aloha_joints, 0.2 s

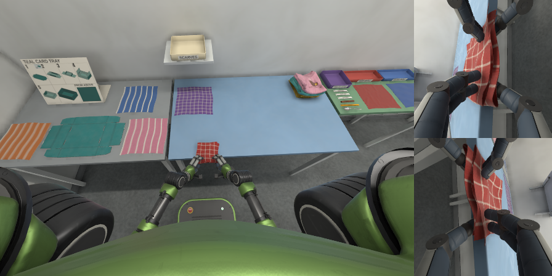R joints -14 -29 105 22 -50 -22, 407 -67 762, 81 50 -32, 37 -1 93, 4, tips 0 -9 144, 12 10 145, -12 13 146. L joints -24 -26 104 17 -48 -11, 405 24 763, 78 -53 -32, -37 1 -93, 8, tips 0 13 145, 12 -11 147, -12 -14 147. Torso joints 621. Base. Camera 95 -3 1608, 48 -2 -88, -4 -100 0
[-0.420, -0.461, 1.814, 0.300, -0.845, -0.196, 0.07, 0.000, 0.013, 0.145, 0.012, -0.011, 0.147, -0.012, -0.014, 0.147, -0.239, -0.499, 1.834, 0.382, -0.871, -0.377, 0.03, 0.000, -0.009, 0.144, 0.012, 0.010, 0.145, -0.012, 0.013, 0.146, 0.621, 0.000, 0.000, 0.000]

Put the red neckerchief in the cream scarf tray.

[-0.419, -0.457, 1.846, 0.294, -0.908, -0.164, 0.07, 0.000, 0.013, 0.145, 0.012, -0.012, 0.147, -0.012, -0.012, 0.147, -0.229, -0.494, 1.871, 0.376, -0.950, -0.354, 0.00, 0.000, -0.007, 0.143, 0.012, 0.008, 0.144, -0.012, 0.007, 0.144, 0.621, 0.000, 0.000, 0.000]
